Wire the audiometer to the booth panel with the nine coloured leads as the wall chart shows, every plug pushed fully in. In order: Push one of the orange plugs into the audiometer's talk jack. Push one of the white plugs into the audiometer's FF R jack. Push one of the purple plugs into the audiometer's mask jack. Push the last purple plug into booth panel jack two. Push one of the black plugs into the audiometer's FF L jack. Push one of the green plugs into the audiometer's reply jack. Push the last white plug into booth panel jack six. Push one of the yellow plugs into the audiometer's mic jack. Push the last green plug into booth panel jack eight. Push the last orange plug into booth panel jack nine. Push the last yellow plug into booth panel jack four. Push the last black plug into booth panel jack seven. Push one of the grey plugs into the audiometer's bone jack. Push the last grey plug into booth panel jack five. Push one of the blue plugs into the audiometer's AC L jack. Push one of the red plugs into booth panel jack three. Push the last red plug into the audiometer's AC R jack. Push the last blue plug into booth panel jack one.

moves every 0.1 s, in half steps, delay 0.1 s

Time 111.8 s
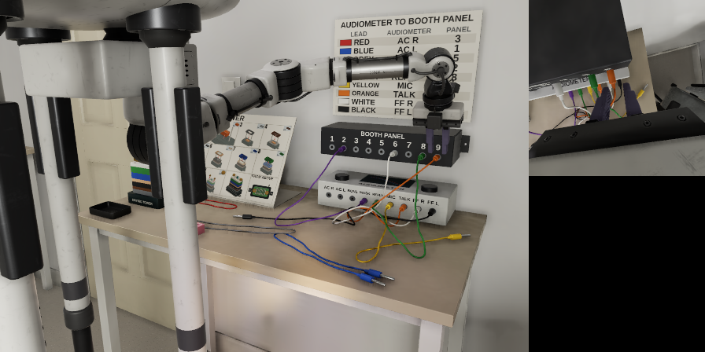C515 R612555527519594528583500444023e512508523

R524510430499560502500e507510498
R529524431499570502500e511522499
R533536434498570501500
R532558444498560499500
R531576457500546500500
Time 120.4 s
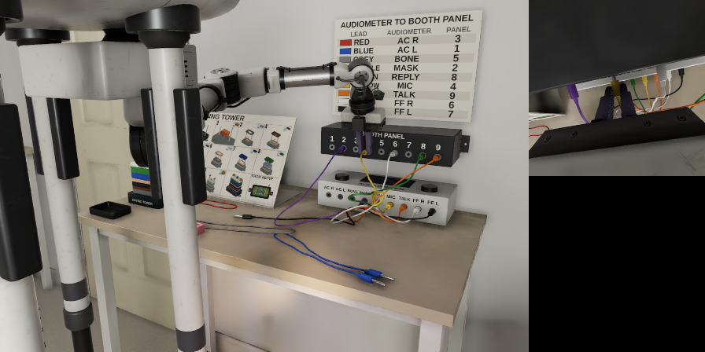C515 R572562557515596525585500447013e473513546

R511502520
R510502517
R509502513
hold
hold
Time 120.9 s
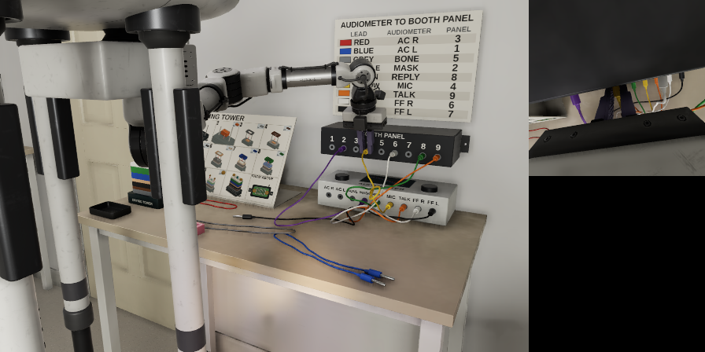C515 R573562559515596525585500447013e475513546

R505502505503500497510
R501502502
R500502500
hold
hold
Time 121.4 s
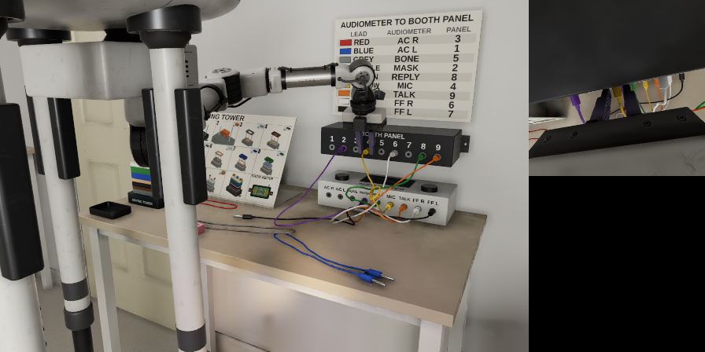C515 R573562559516595526585500447023e474513546

hold
hold
hold
R499490498500500500507
R494480492
R481472485500498500500
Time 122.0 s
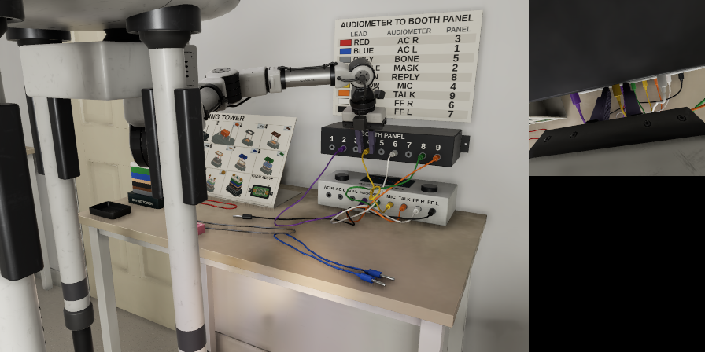C515 R573560558516595526585500447023e473512546

R467468476500494500500
R446474471500490500500e453474504
R429488464500486500500e443476505
R417498463500484500500e434480505
R411504463499480502500
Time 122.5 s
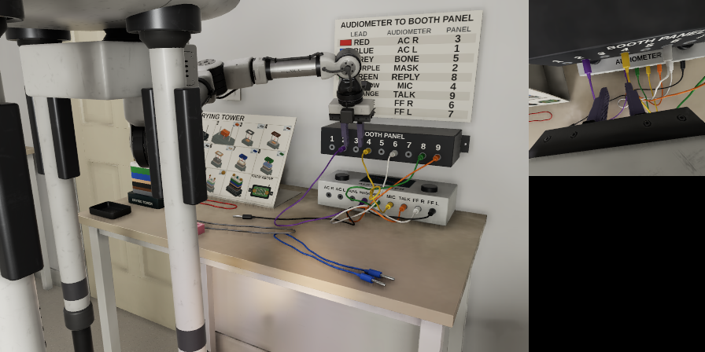C515 R560555551515595528589500455030e464507547

R403512469499468502500
R397522476500456500500
R391536489500442500500e431490495
R387550498502430501500
R387560504501424502500
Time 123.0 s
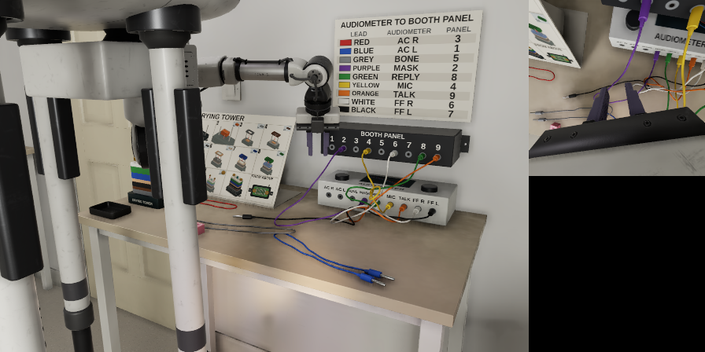C515 R533561545503595532600499492030e445505547

R390568507499424502500e443512497
R393572512499424502500e443516497
R397574513500424500500e445522495
R402570510500424500500e448524494
R409566508499424502500e450526494
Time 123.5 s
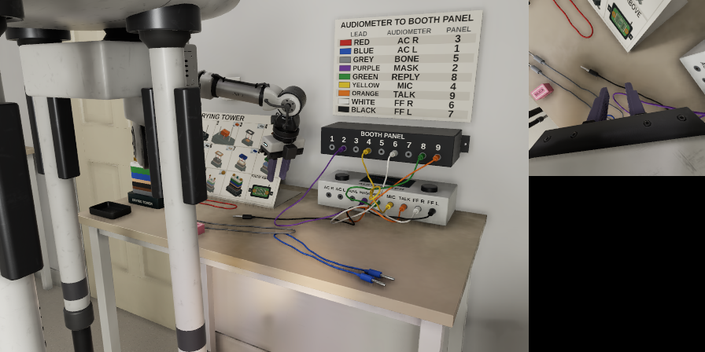C515 R505579547481594527582500558030e430508545

R419560507499432502500e454528494
R434552507501442502500e462526494
R457538505499460502500e476518496
R479522502500478500500
R492510500500492500500
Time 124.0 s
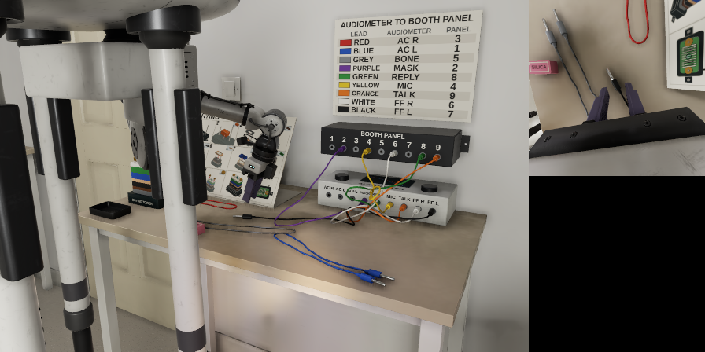C515 R487592548469594514543501590030e419514544

hold
hold
R500500500500500500500
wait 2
R500510500
R499520498
R499534498500498500500
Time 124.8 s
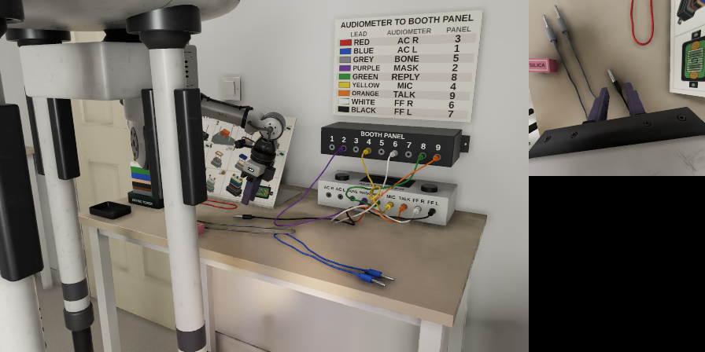C515 R487595548469594514541500591030e418515544

R499544498
R498546499
R498538499
R500526500
R501516498
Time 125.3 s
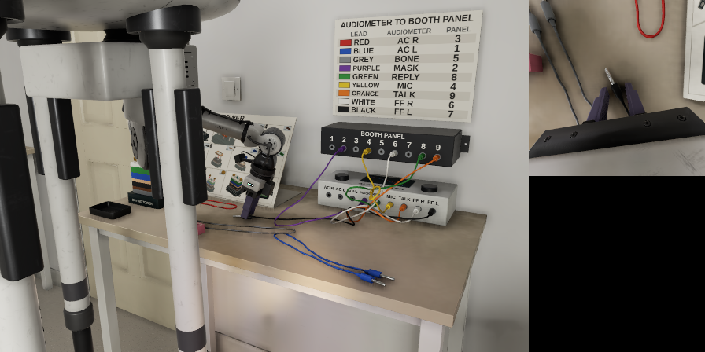C515 R486605547469594513540500592030e419522545

hold
hold
R500502500500500500471
hold
hold
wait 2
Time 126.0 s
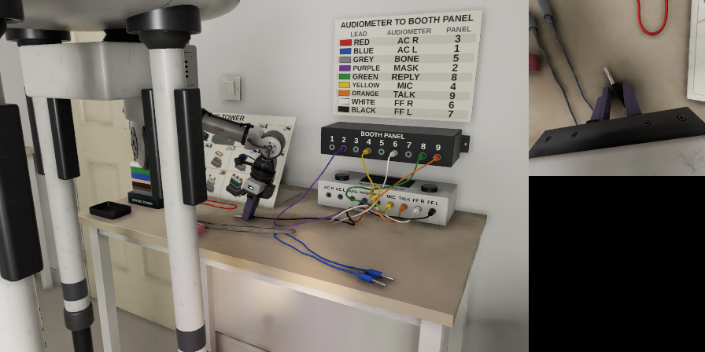C515 R486606547469594513540500592014e419523545

hold
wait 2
R500490500
R501474498e495478496
R503452482500504500500e497468495
R511440461500508500500e507464496
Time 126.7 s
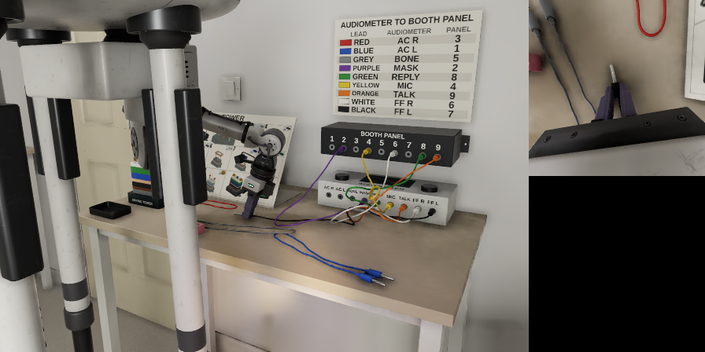C515 R486604547469594514540500592012e419521545

R528444435502520501500e530468504
R546456415499532502500e556476513
R568472405499544502500e589490523
R585484403499554502500e616494524
R595486412500560500500e628498517
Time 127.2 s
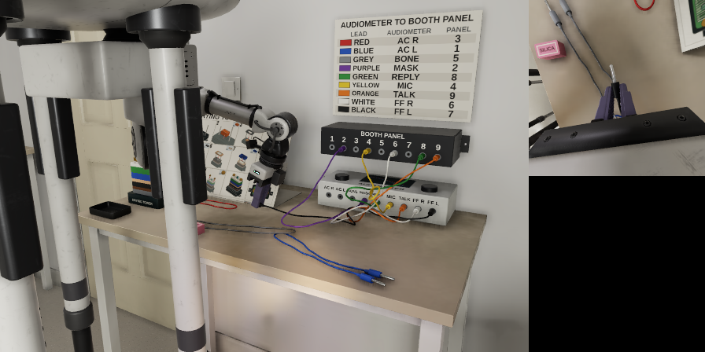C515 R496591529472594521560500580012e430514547

R599478426498562499500e623496505
R605462450498566499500e603486495
R611446475500570500500e582476489
R616432495501572498500e560472485
R617428505501570498500
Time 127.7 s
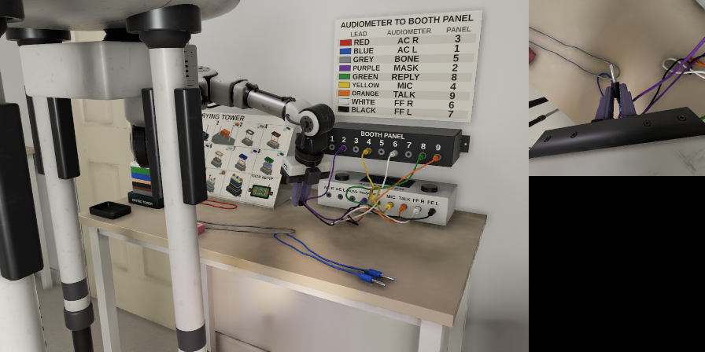C515 R526581513490594534597501526012e463509548

R619430514501564498500
R618434522501560498500
R619436527500554500500e544486485
R618438530501550498500e547486482
R619446535501544498500e553494481
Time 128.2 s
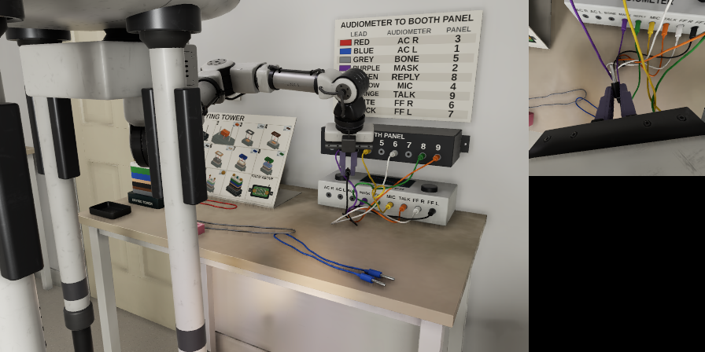C515 R555565518508594533597500476012e473507545

R618460539501538498500e557504481
R612484545501526498500e562514480
R600508550502516499500e560522479
R577524550502508499500e548526484
R552532543e532524490
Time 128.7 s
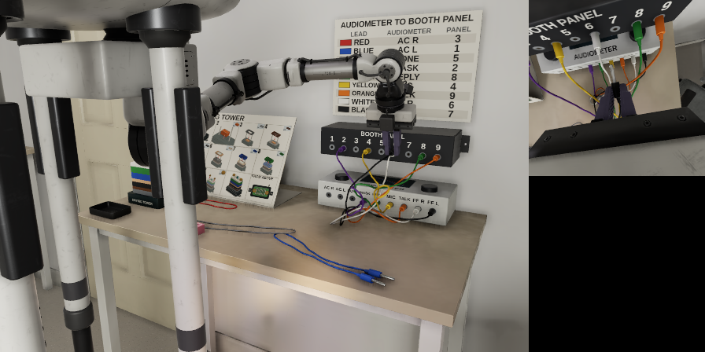C515 R585557529517594529586500448012e489508539

R528526533
R515518521
R505508512
hold
hold
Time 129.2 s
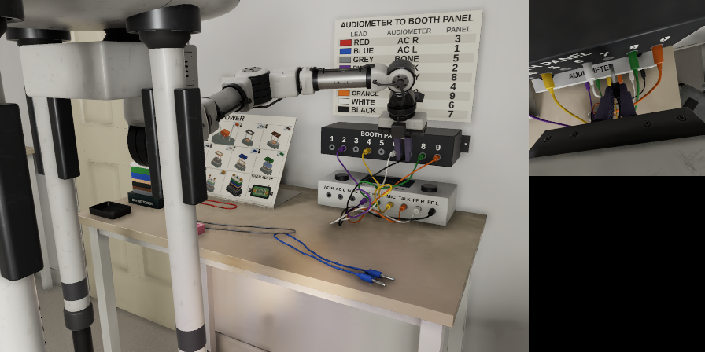C515 R593562536518594530585500447012e494512538

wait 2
R499500502
R503500505
R504498509
R506498510
R506500510
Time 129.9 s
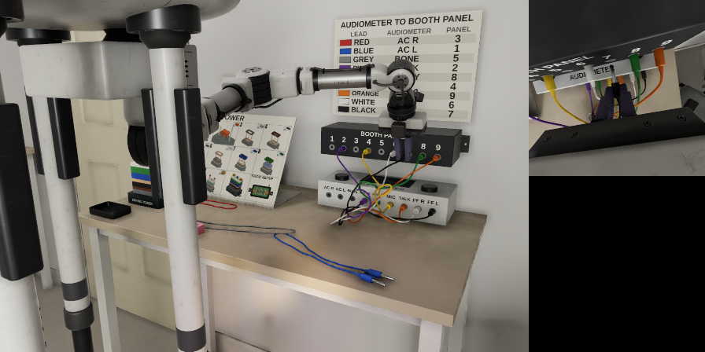C515 R593562538518594530585500447012e494513538

R506500508
R506500508
R506500510
R505500512
R506500510500498500500
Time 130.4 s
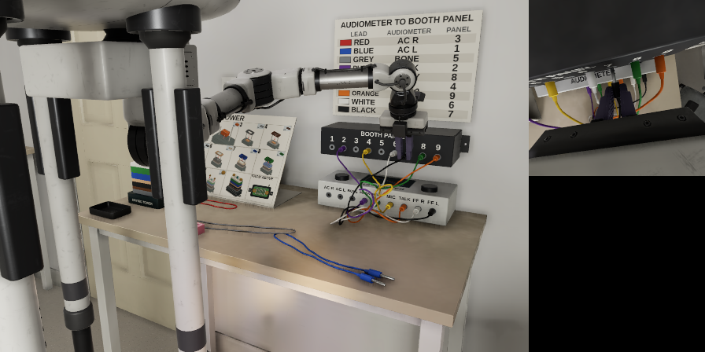C515 R594562540518594530585500447012e495513537

R506500510
R505500512
R506500514
R506500514
R505500512
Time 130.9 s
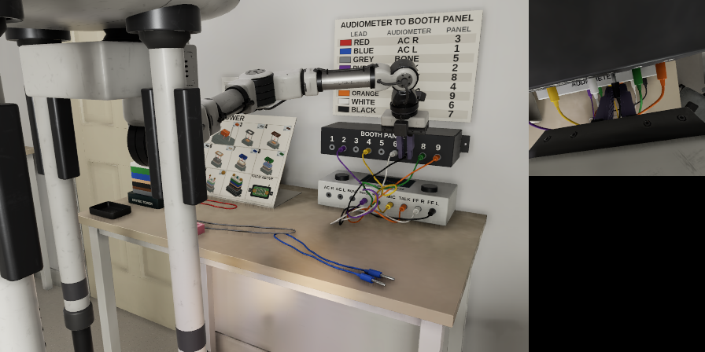C515 R596562542518594529585500447012e496514537

R506500514
R508500517
R509500519
R511500522
R512500524e503494497
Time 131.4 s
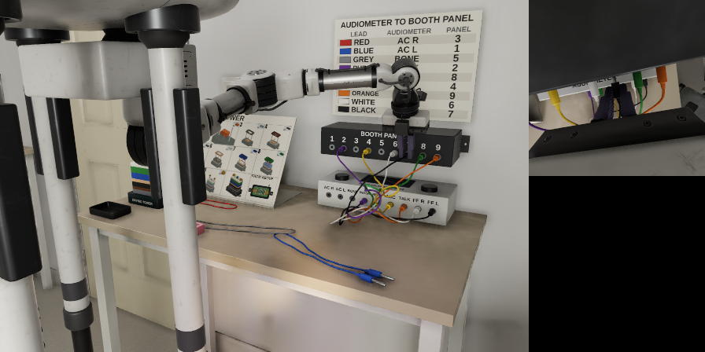C515 R597562543517594529585500447012e498514536

R510500517
R505500512
hold
hold
hold
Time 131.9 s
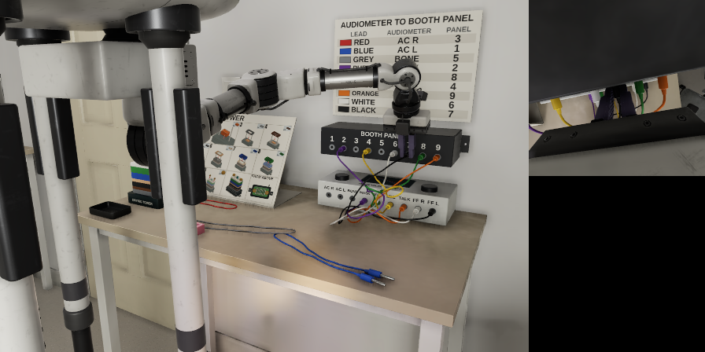C515 R598562545517594529585500447012e498514536

R500500506503500497511
R499500502
R498500501
R498500499
R501500498500500500500
hold
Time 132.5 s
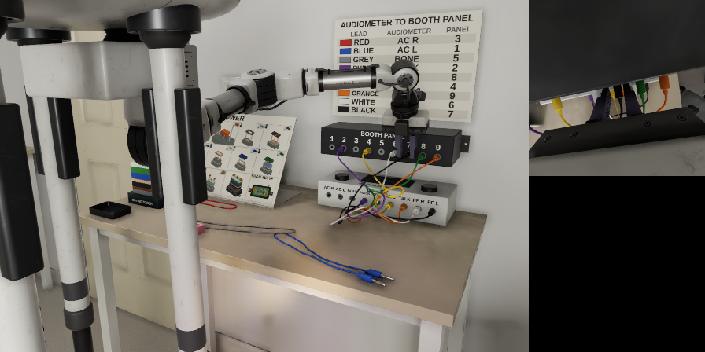C515 R597562545518594530585500447023e497514536

R500500500
hold
hold
R497490497
R494482492
R483472487
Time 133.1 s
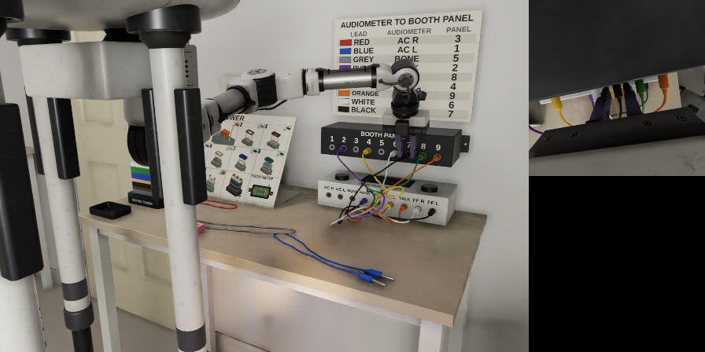C515 R597561545518594530585500447023e497513536

R467468483
R445474483e453476520
R428486484500498500500e439480527
R417496485e427486530
R413500484498498501500e426490527
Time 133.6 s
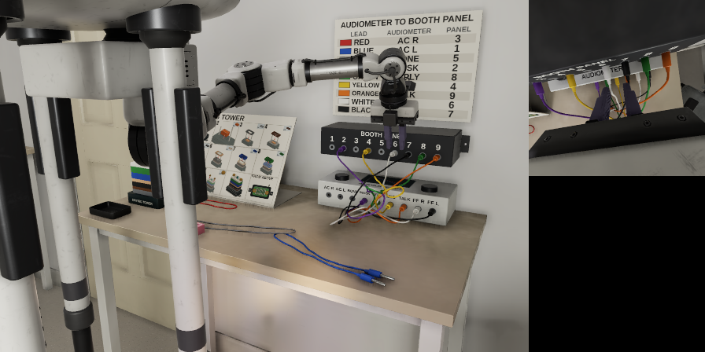C515 R586555541519594530585500448023e487509540

R406504487498494501500e423490524
R399508491499486502500
R389516496499474502500
R382524501499462502500e415496514
R374530505498454501500e411494509
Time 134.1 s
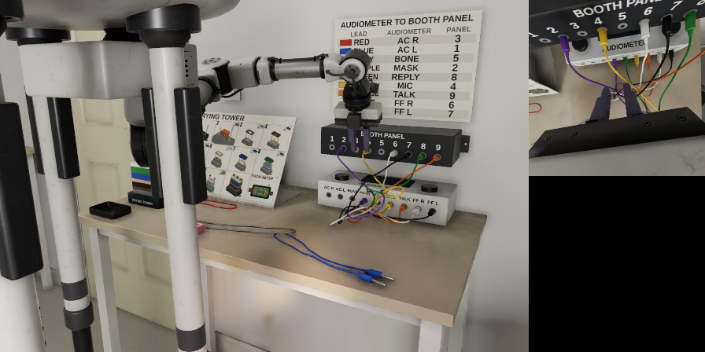C515 R560556537515594532590500457023e466507546

R372532506498448501500e412496505
R371534508498444501500e413500501
R371536510499440502500e414502497
R372540512499436502500e415502493
R372542512499436502500e410506490
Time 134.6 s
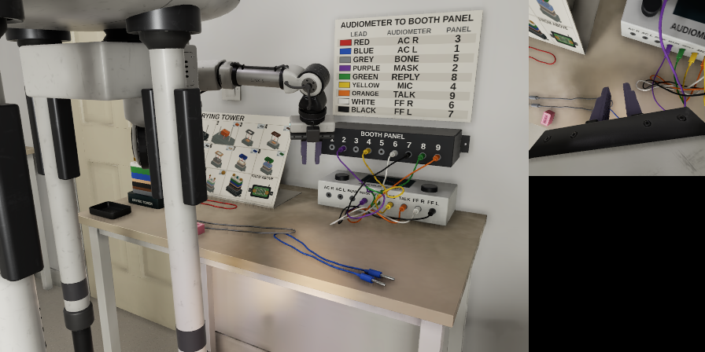C515 R527565538499594535600500503023e442506547

R372542512498436501500e409510483
R373542511498436499500e405512476
R375542511500438500500
R375542511499440502500
R375540511499442502500
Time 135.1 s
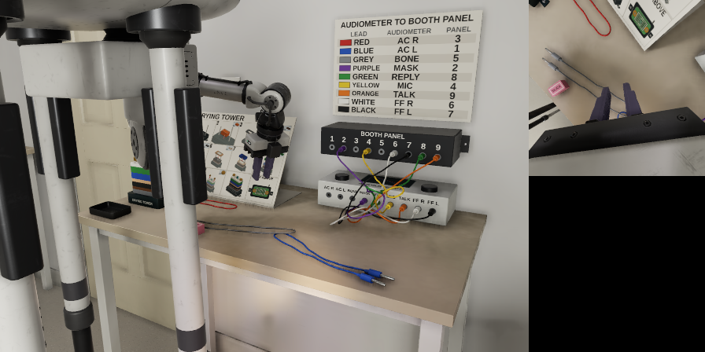C515 R493576541481594528582499558023e417509541

R375542509499446502500e399514445
R377542510500452500500e400510433
R381542511500456500500
R390540509500462500500
R405538507500468500500
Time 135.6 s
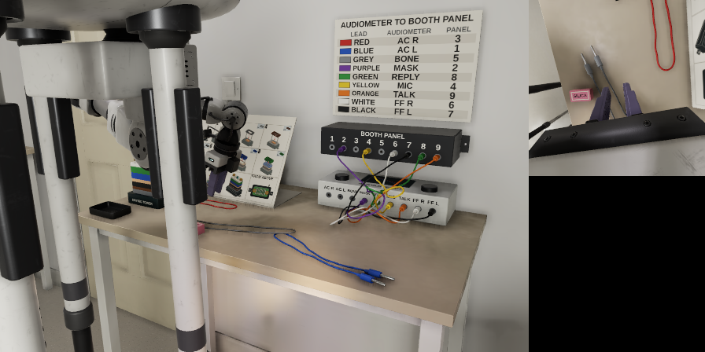C515 R458588543470594515543500590023e386515521

R436528505499480502500
R466518503499490502500
R487508503500496500500
R496504501500498500500
hold
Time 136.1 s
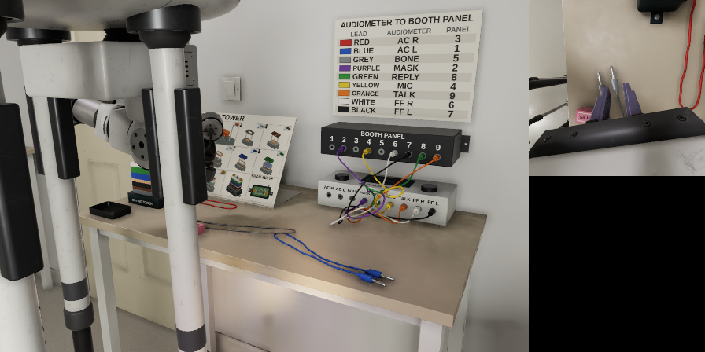C515 R446593544468594510530500595023e380517515

hold
hold
R501508498
R499518498e501504502
R497534495500498500500e501510504
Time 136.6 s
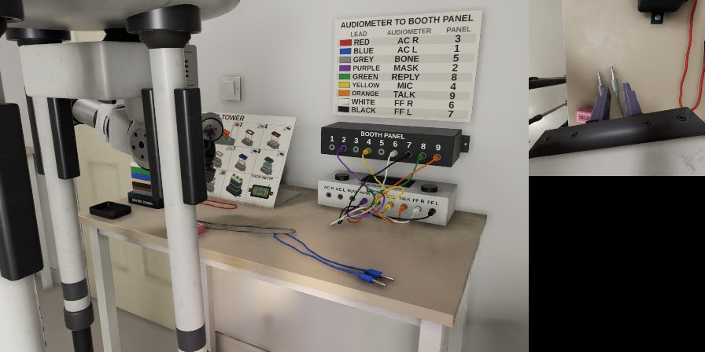C515 R445594543468594510530500595023e380518515

R497542495
R497542495
R499536498
R500526500
R500516500
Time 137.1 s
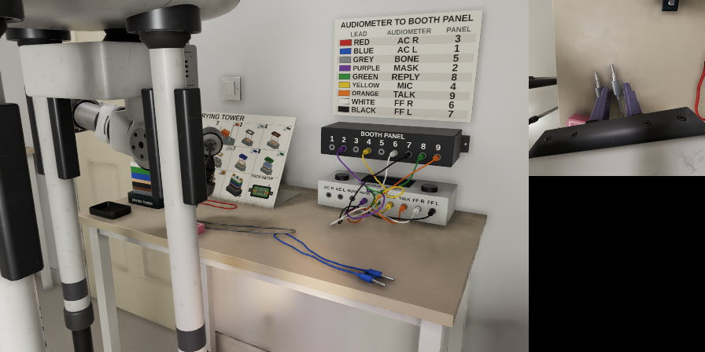C515 R445604542468594510529500596023e380522517

hold
hold
R500500500500500500477
hold
hold
hold
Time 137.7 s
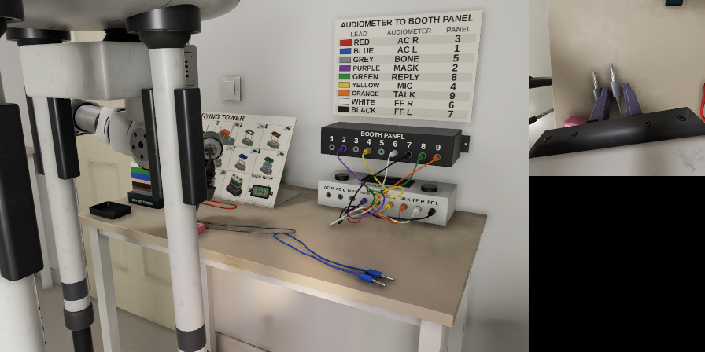C515 R445606542468594510529500596021e380524517

hold
hold
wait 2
R500488500
R504474499
R518462497500508500500
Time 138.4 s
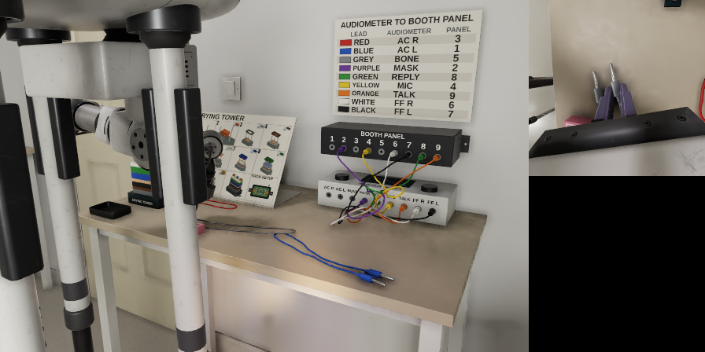C515 R445604542468594510529500596013e380523517

R539456494500520500500e523472521
R572464489500536500500e545476546
R600476484500550500500e571486567
R617484480500560500500
R626488481500566500500
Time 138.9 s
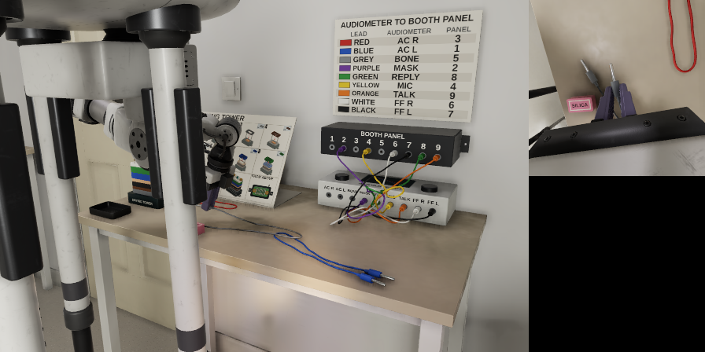C515 R462596540472594519556500583013e389518526

R630492482500570500500
R631496482500572500500e607500563
R631496482500574500500e608496551
R631496482501576498500e601496538
R631498482501576498500e595502530
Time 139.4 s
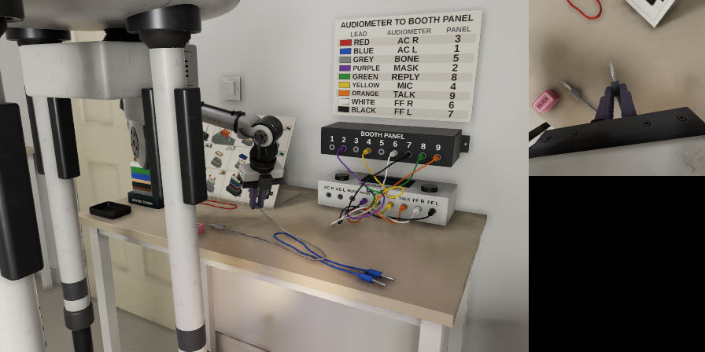C515 R497594536489594533595501531013e418518544

R633498485501576498500e596504522
R631498491501574498500e587508516
R631498499501570498500e578506511
R626496510501560498500e575508506
R620498525501548498500e567510504
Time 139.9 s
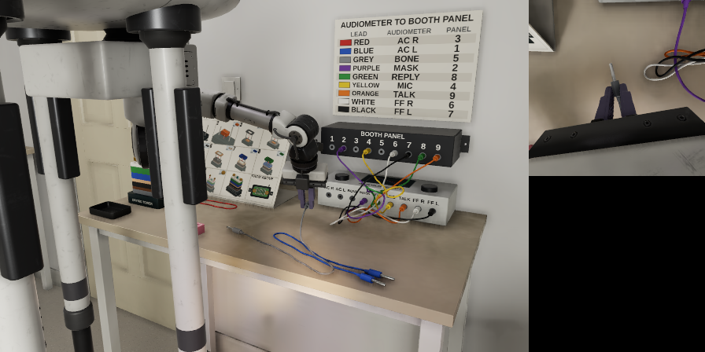C515 R532593534512594532594501465013e442519550

R606502544501530498500e560514502
R588508557501514498500e552516500
R563518557501506498500e537520500
R540524550e523518500
R521520535
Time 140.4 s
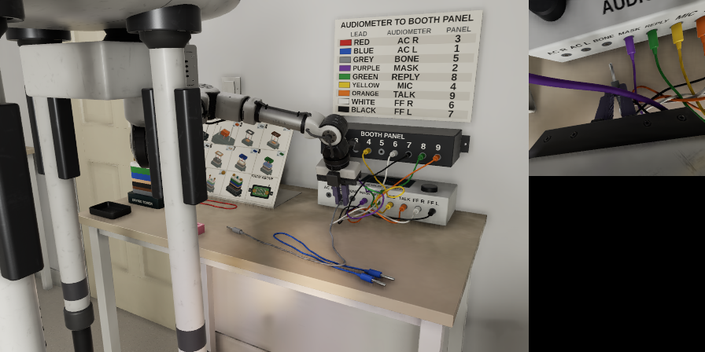C515 R555596545518594530584500446013e458523551

R511514522
R505506512
hold
hold
hold
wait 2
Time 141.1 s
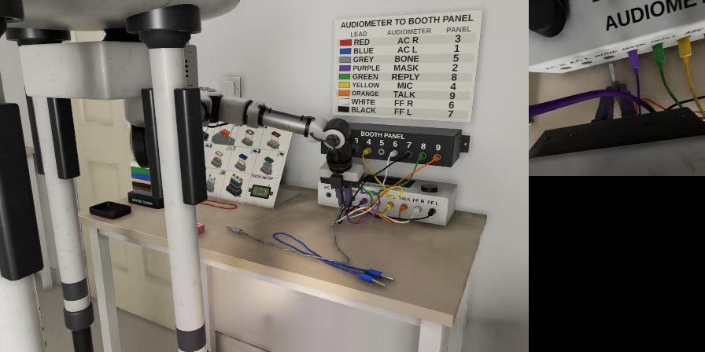C515 R557598549519594530585500447013e460525551

R503498505
R506498510500498500500
R506500510
R506500510
R506500510
R506500508
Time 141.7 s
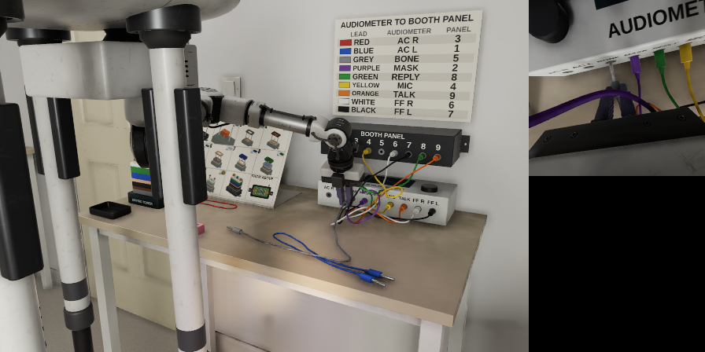C515 R558598552518594530585500448013e461525551

R506500510
R506500510
R506498510
R506498510
R505498512
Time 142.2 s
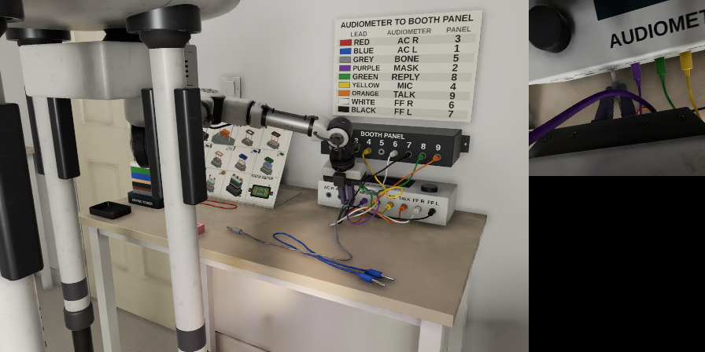C515 R560598554518594530585500447013e462526551

R507500512
R507500512
R507498512
R506498514
R508500517
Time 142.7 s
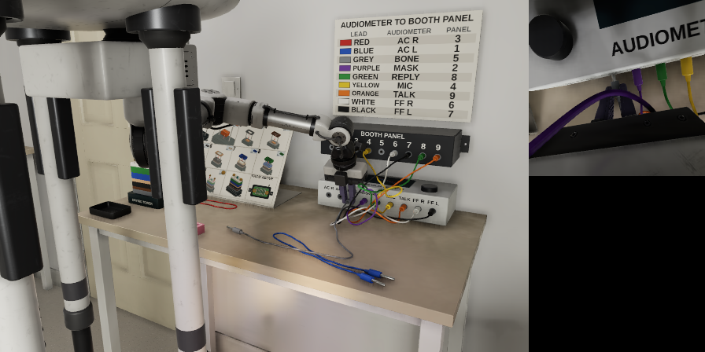C515 R561598555518594529585500447013e463527551

R512500518
R511500520
R510500517
R508500515e504496499
Re504494499
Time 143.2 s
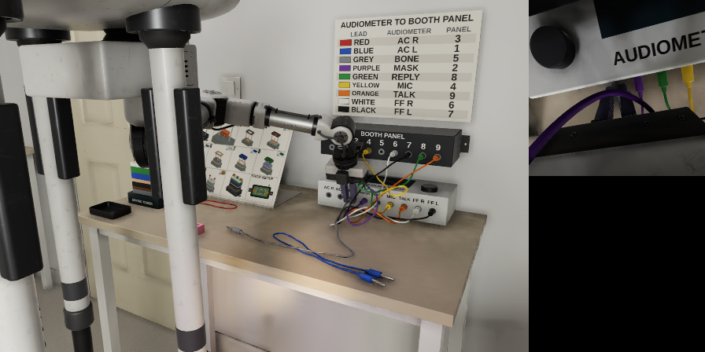C515 R563598558518594529585500447013e464527550

hold
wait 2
R503500505502500499511
R498500499
hold
hold
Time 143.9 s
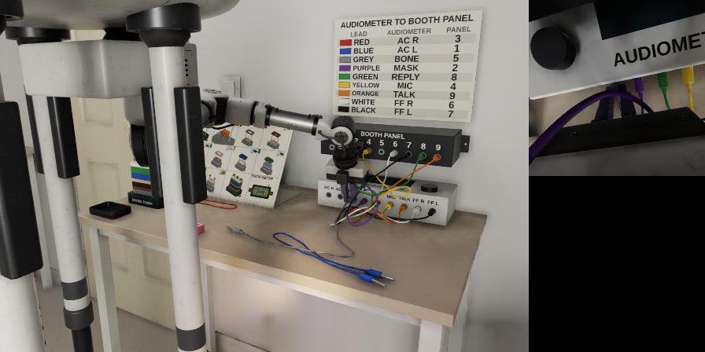C515 R563598558518594530585500447013e464526550

hold
hold
R500500500
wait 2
R497490495500500500508
R494480490
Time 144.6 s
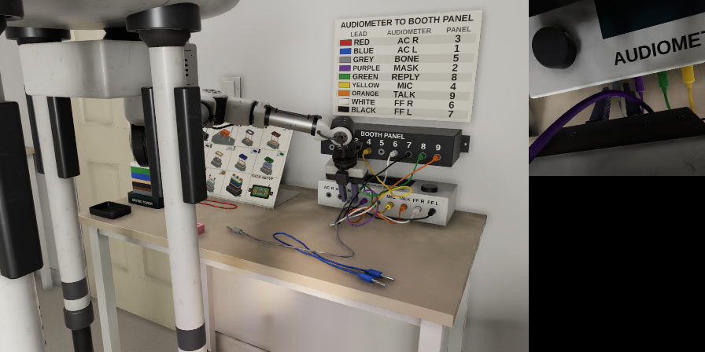C515 R562598558518594530585500448024e464526550

R486472475500502500500
R474472460500508500500e473474501
R460480441500518500500e460476501
R447492427500528500500e448484502
R438498425501546498500e425490502
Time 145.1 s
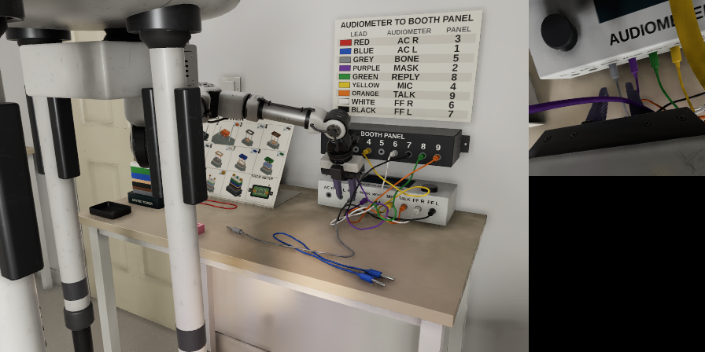C515 R557592549520593529582500442032e458522551

R434498432503562497500
R430498437503574497500
R428498439501578496500e392502487
R430496445502580494500e387500479
R432496452502582492500e387506473
